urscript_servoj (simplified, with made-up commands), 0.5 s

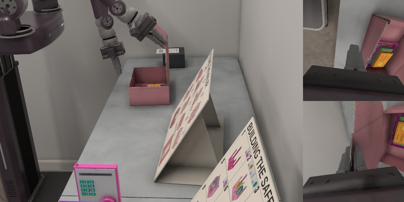R joints -12 2 84 52 7 -5 -89, 588 -84 249, 72 14 -68, -69 0 -73, 10. L joints -26 21 65 81 60 -1 -123, 384 31 90, 20 -9 -98, 98 2 20, 0. Torso joints 799. Base. Camera 659 -1526 666, -8 90 -42, 100 6 -5
right: servoj([-0.2017, 0.0265, 1.4693, 0.9034, 0.1161, -0.0810, -1.5482])
right: rq_move(229)
left: servoj([-0.4589, 0.3718, 1.1358, 1.4171, 1.0459, -0.0105, -2.1461])
left: rq_move(255)
set_torso([0.799])
set_base([0.000, 0.000, 0.0000])

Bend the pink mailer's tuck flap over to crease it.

right: servoj([-0.2017, 0.0028, 1.4724, 0.9032, 0.1644, -0.0595, -1.5965])
right: rq_move(237)
left: servoj([-0.4593, 0.3650, 1.0995, 1.4606, 1.0471, -0.0108, -2.1469])
set_torso([0.791])
